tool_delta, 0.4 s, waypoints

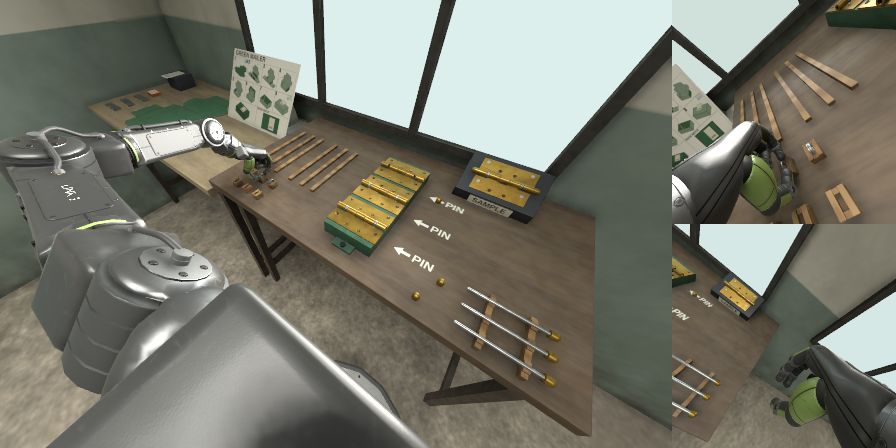R 477 200 32, 0 100 0, 60 0 80, 22, tips 15 28 124, 23 65 125, 6 65 125, -10 40 66, -21 39 59. L -249 480 613, 1 100 0, -60 1 -80, 5, tips 18 -31 107, 18 -59 108, 7 -43 65, -9 -41 58, -21 -41 52. Base. Head 37 50. Camera 1319, 0 77 64, 100 0 0

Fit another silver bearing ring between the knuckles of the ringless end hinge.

R500500500500500500499t500500500i500500501m500500500r500500501l501500500 L498500487500500499495t500491494i502512493m500499498r500500500l500500500 B500500500
